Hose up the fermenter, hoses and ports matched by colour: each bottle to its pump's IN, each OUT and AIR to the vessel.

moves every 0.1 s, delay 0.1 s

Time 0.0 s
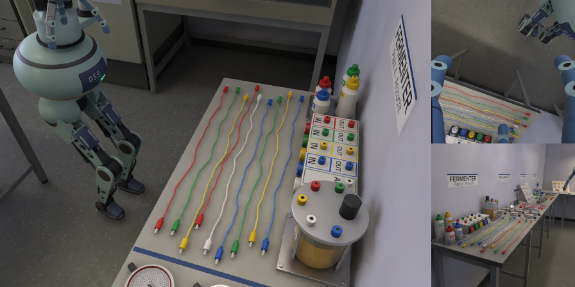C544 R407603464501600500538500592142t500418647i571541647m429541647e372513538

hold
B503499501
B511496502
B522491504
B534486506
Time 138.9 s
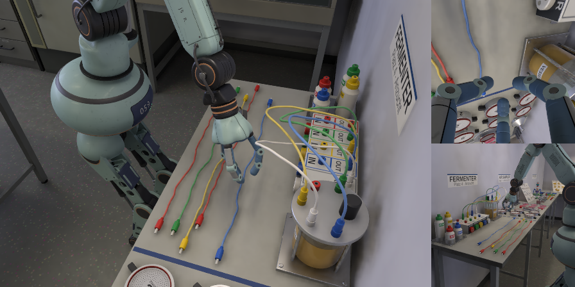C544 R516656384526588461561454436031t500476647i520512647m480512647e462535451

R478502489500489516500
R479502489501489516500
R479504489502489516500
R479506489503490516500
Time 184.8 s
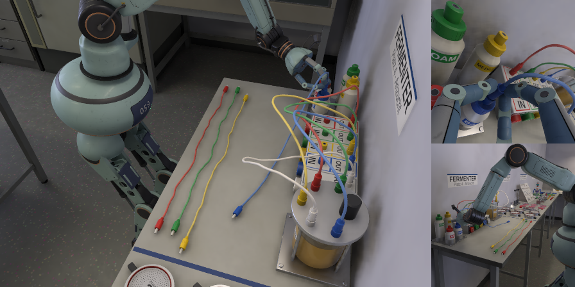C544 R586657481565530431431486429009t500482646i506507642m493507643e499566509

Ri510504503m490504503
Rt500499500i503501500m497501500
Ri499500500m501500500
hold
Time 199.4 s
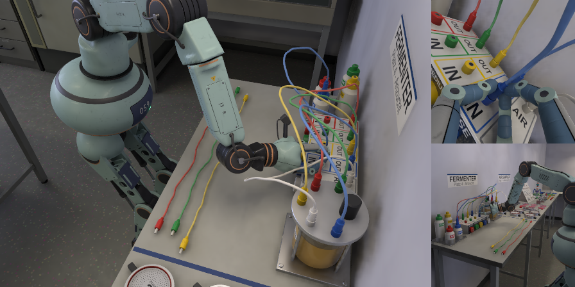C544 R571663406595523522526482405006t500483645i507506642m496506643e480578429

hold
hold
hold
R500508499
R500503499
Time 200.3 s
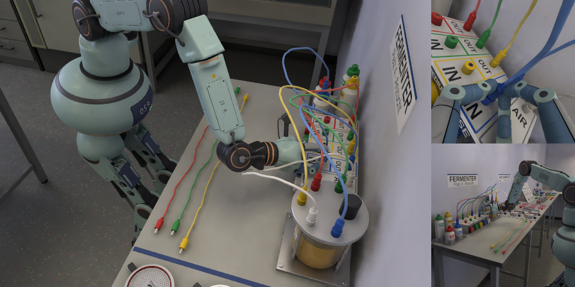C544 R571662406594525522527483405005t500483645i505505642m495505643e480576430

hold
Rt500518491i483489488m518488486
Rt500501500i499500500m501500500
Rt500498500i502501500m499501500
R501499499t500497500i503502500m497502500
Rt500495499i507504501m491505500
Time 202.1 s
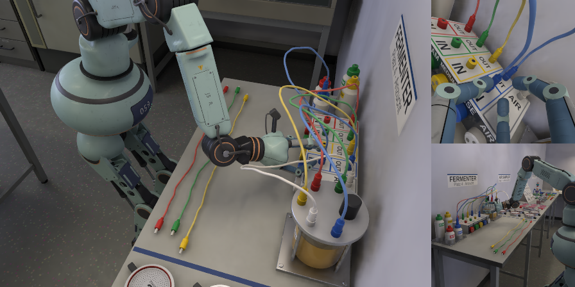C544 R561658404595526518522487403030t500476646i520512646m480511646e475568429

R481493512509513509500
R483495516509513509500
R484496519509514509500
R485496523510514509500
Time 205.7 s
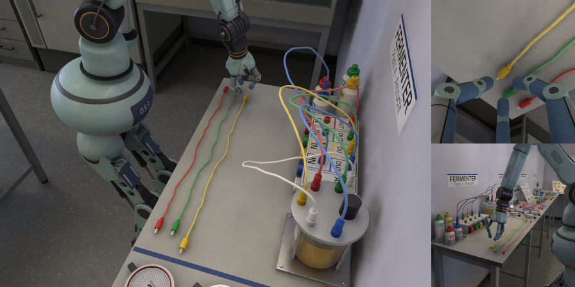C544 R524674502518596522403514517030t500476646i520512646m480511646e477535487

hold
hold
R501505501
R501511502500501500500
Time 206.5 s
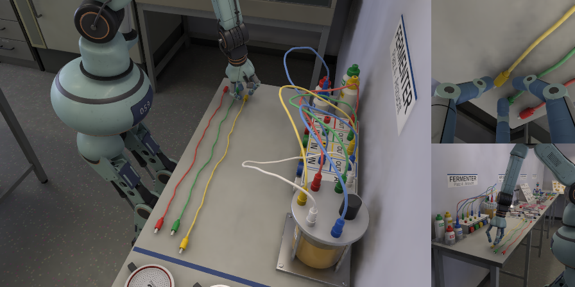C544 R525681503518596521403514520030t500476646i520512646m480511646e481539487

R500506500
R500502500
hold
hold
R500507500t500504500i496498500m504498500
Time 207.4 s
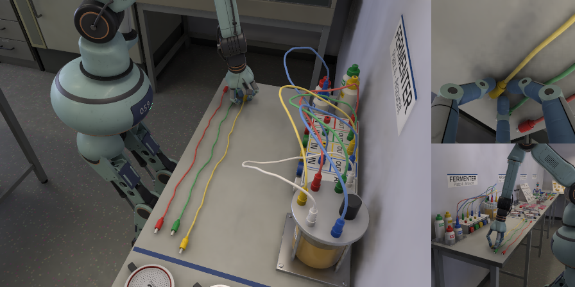C544 R525687502519596521403514521018t500480646i511506642m483509646e486544487

Ri508505504
hold
Rm504499501
Rt500499500
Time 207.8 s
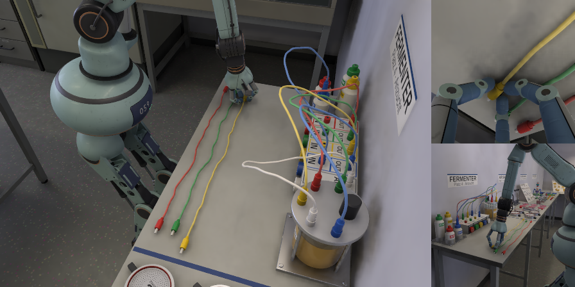C544 R524687503519596522403515520017t500479646i509504642m484508645e487545487

Ri507505504m499502501
Rt500505498i500502502m506498498
Rt500511496i494498498m512494494
Rt500515494i489495495m518491491
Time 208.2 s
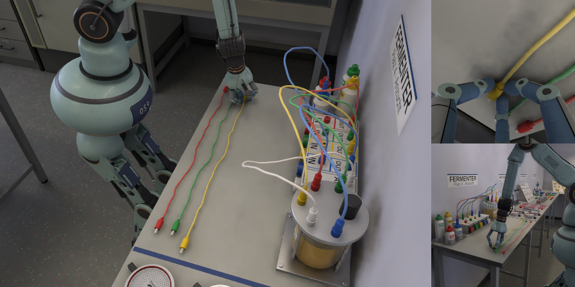C544 R524687503519596522403515520017t500478646i510504642m484508645e487545487

hold
R499507500t500515494i489492493m514492491
R499503500t500524487i479487483m523486481
R499497500t500526485i477485480m526484478
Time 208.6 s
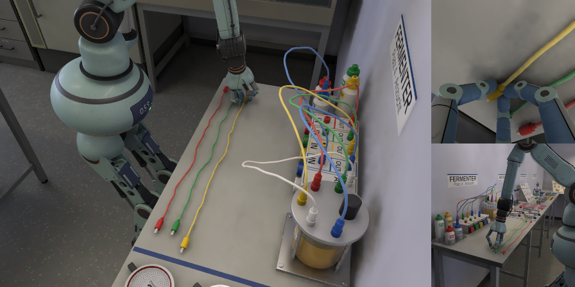C544 R525687503520596521403516520008t500482644i506505641m492506642e487545487

R499491500t500527484i477485479m525484478
R499484500t500525486i479486482m523485481
R500478500500500500500t500519490i485489488m517488487
R501474500499499499500t500518491i485489489m516488488
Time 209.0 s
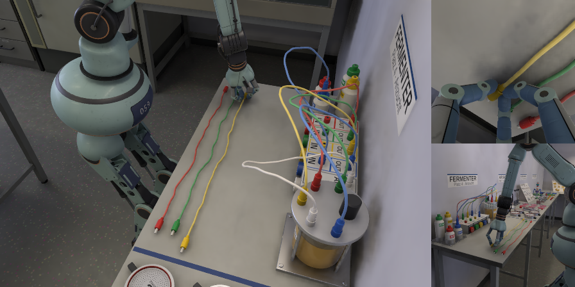C544 R525684503519596521403515520006t500483644i505505641m494506642e484542487

R503471500496495495500t500519490m517488487
R506469499493491490500
R509470497491489489500
R513473496490488489500
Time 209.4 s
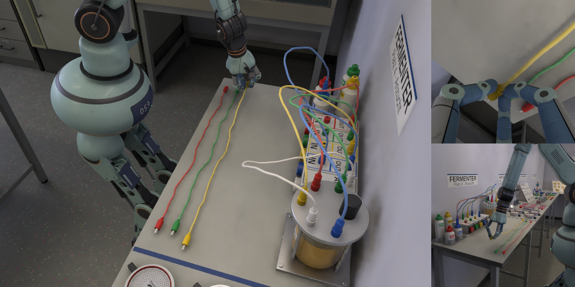C544 R526671502525595517404523513006t500483645i505505641m493506642e474533489

R516477496489489489500
R517478495489489489500
R519479495489489490500
R520480494488489490500
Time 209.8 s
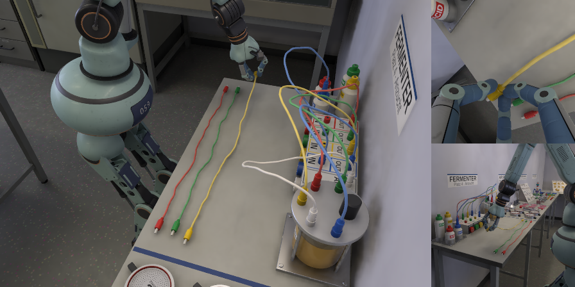C544 R533660500538592508408539491006t500483645i505505641m493506642e466527490

R521481494487490490500
R521481494487490490500
R522482494487490491500
R523483494487491491500
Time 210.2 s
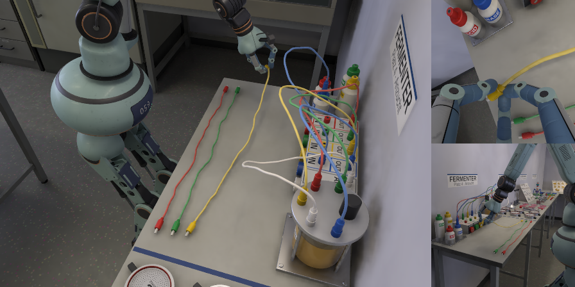C544 R542652497551586498418548469006t500483645i505505641m493506642e463525491

R524483494486491491500
R523484494485491492500
R524484493485492492500
R525484493485492492500
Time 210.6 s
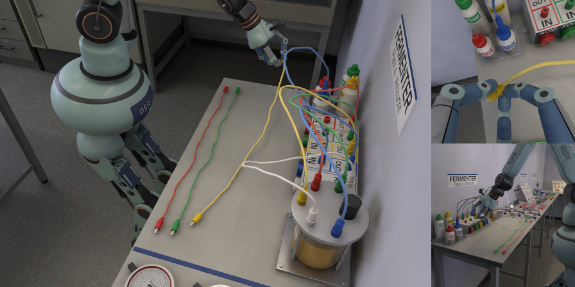C544 R552644494562578489430549449006t500483645i505505641m493506642e463526492

R525485493484492492500
R526486493484493492500
R527486492484494493500
R526486492484494493500
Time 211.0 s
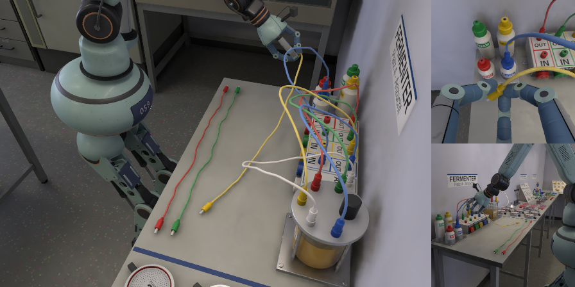C544 R564637491572566480442542431006t500483645i505505641m493506642e467527493

R527487492483494493500
R528488492482495493500t500521489i483488487m519487486
R528491491482496494500t500519490i484489488m517488487
R529491491482497494500
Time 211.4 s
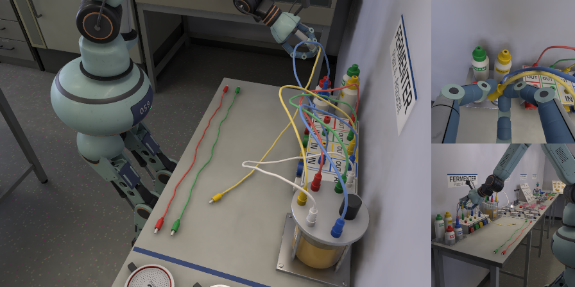C544 R575631487580553471452528417006t500483645i505505641m493506642e472531494

R530493490482497494500t500522488i481487485m521486483
R531496490482498494500t500525485i478485481m524484479
R531501488482499495500t500528483i476483478m527482476
R531505488483499496500
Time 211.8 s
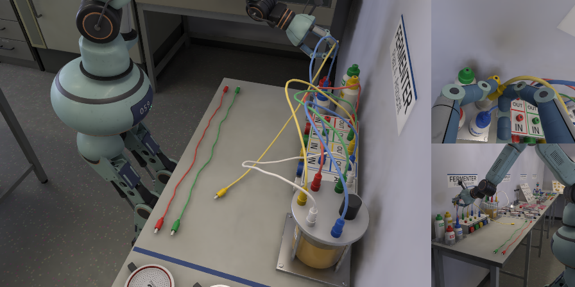C544 R589628482585537462457509410006t500483645i504505641m493506642e481539496

R529511488486500497500
R524516488489500497500
R518516491494500498500
R512512494t500526485i478485481m524484479
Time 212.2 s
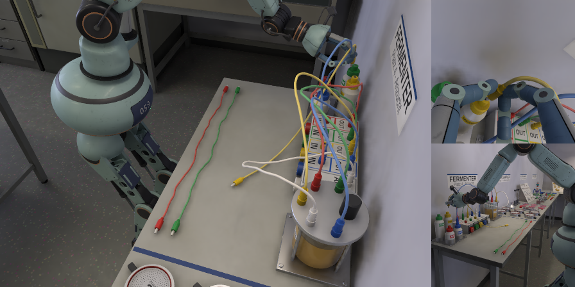C544 R601632476586524456457491410005t500483645i504505641m494506642e492551496

R506507497t500520489i484488487m519487485
Ri484488488m518487486
Rt500520489
hold
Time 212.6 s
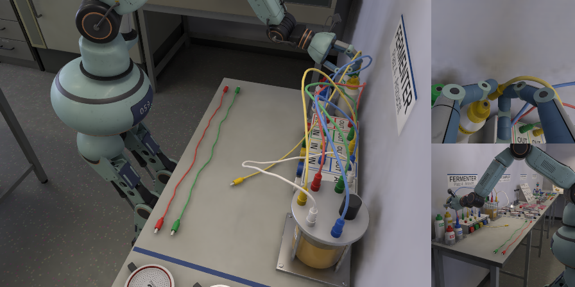C544 R605635475587523455457490410006t500483645i505505642m493506643e495555495

hold
hold
hold
hold
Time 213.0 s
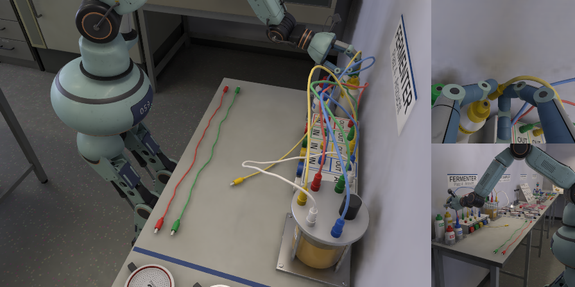C544 R605635475587523456457490410006t500483645i505505642m493506643e495555495

R500500499500500502500
R500500499500499505500
R501501499500499506500
R501502499500499505500
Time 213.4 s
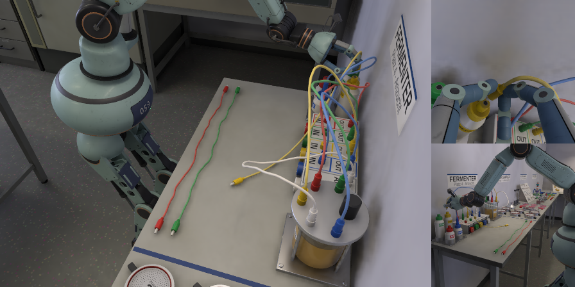C544 R605635475586526456458489410006t500483645i505505642m493506643e494554495

R500504499500500504500
R500506499500500504500
R500510499
R500512499501500500500
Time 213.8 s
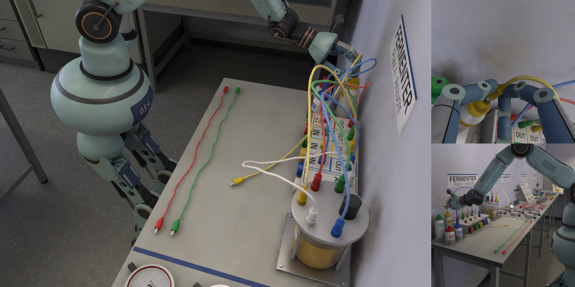C544 R605637474584532457459486410006t500483645i505505642m493506643e494554494

R500509500501500500500t500522488i482487485m520486484
Rt500525486i479485482m523484481
Rt500527483i476484478m526483477
Rt500528482i475483476m527482475
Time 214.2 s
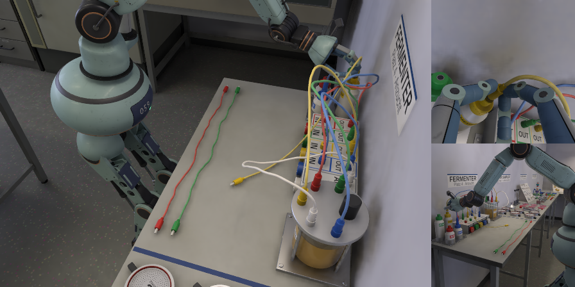C544 R605640474584532457459486410006t500483645i505505642m494506643e495555494

hold
Rt500530480i473482473m529481472
R500507500t500532478i471481471m530480469
R500510500501500500500
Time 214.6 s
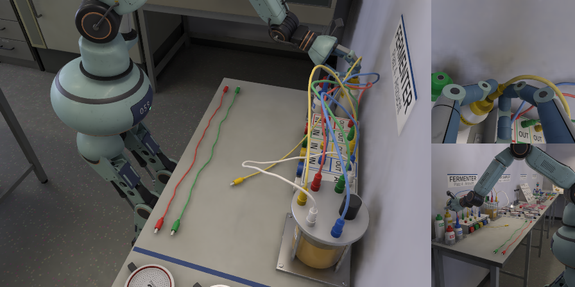C544 R605640474584532457459486410005t500483645i505505642m494506643e495555494

R499512500i471481470
R499515499502500501500
R500517499
R500518499
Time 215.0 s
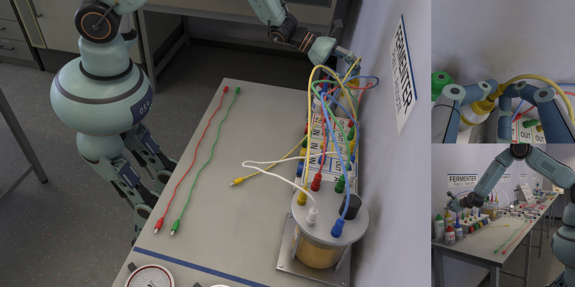C544 R605640474585531458459488410005t500484645i505505642m495506642e495556494

R499515499
hold
hold
hold
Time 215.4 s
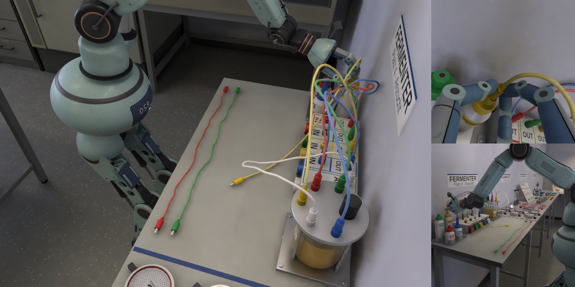C544 R605642474585531458459489409005t500484645i506505642m496506642e496557494

R499509499
R499504499
R499500499
R499497499
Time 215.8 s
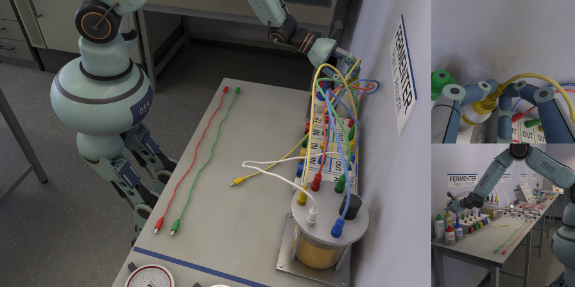C544 R605641474585532458459489409005t500483645i506505642m495506642e495556494

R499497499
hold
hold
R499500500
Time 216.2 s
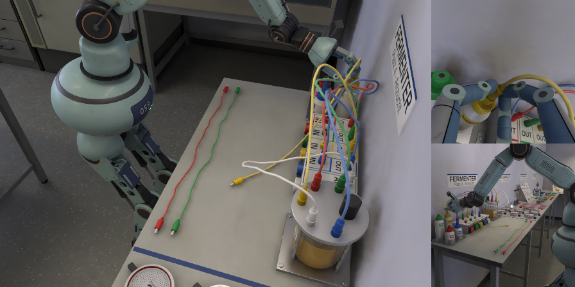C544 R605641474584533458459488409005t500483645i505505641m494506643e495555494

hold
hold
hold
R500500500
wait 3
Ri472481472m529480470
Rt500523487i481487484m520486482
Rt500506497i501498499m500497498
Rt500494501i514506505m487505504
Rt500493501i517507505m485506504
Rt500493501i518507505m483506504
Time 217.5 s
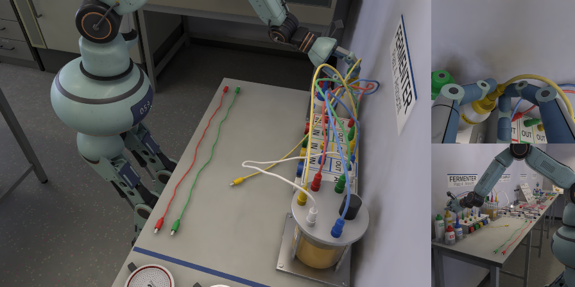C544 R605641474584533458459488409014t500480646i510507644m490508644e495556494

Rt500496501i508504502m487505502
Rt500499500m491503501
Rt500501500
Rm498500500
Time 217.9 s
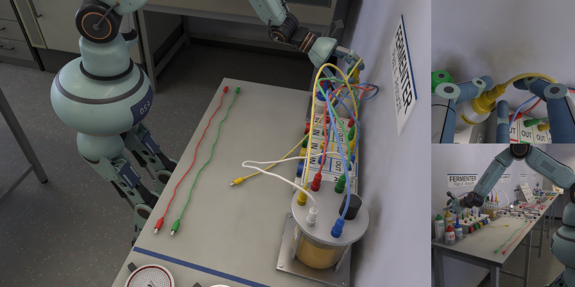C544 R605641474584533458459488409036t500475647i521512647m475514647e495556494

R498499501m500499500
R492494503i500499500m501498500
R485489506m502498500
R478486510500498501500m503498500
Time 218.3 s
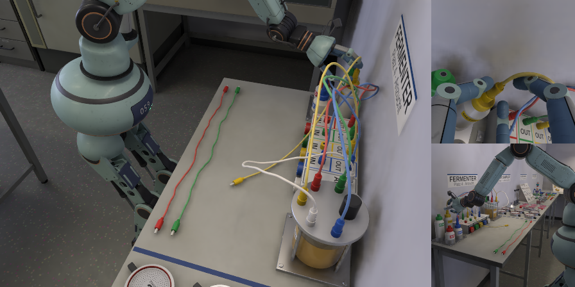C544 R603639475584533458459488409035t500476646i521512647m475514647e494554494

R473485511500496504500i499500500m503498500
R468487504499493509500m503499499
R466491496499491513500
R465495487499490515500m502500500
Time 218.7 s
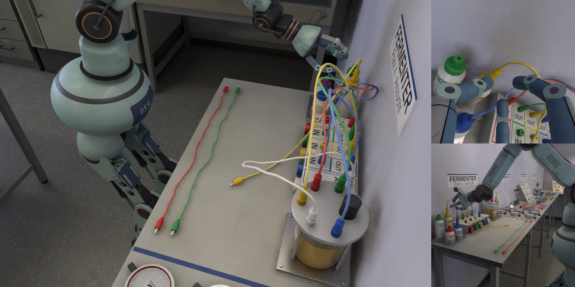C544 R590634478584540464468484407032t500476647i520512647m478512647e485543494

R464500481498490516500m501500500
R464503475498490517500
R464504471498491517500
R465506467498492517500
